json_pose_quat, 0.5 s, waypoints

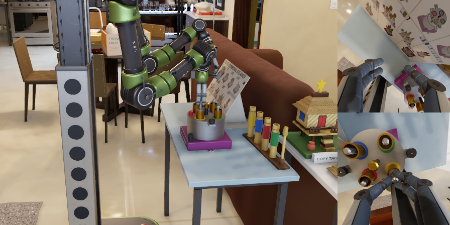R 401 38 967, -1 -9 -100, -11 -99 9, 3, tips 0 -11 145, 12 11 146, -12 7 146. L 490 359 1010, 0 1 -100, 70 -72 -1, 45, tips 0 32 146, 12 -30 147, -12 -31 147. Base. Camera 103 -1559 1501, 9 94 -34, 100 -9 1
{"right": {"position": [0.401, 0.038, 0.967], "rotation": [0.043, 0.998, -0.053, -0.001], "gripper": 0.003, "thumb": [0.000, -0.011, 0.145], "index": [0.012, 0.011, 0.146], "middle": [-0.012, 0.007, 0.146]}, "left": {"position": [0.490, 0.359, 1.010], "rotation": [0.005, -0.926, -0.377, -0.003], "gripper": 0.045, "thumb": [0.000, 0.032, 0.146], "index": [0.012, -0.030, 0.147], "middle": [-0.012, -0.031, 0.147]}, "base": [0.000, 0.000, 0.000]}

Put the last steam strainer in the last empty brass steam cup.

{"right": {"position": [0.401, 0.038, 0.951], "rotation": [0.047, 0.997, -0.053, 0.004], "gripper": 0.000, "thumb": [0.000, -0.006, 0.143], "index": [0.012, 0.007, 0.145], "middle": [-0.012, 0.004, 0.145]}, "left": {"middle": [-0.012, -0.032, 0.147]}, "base": [-0.001, 0.000, 0.001]}
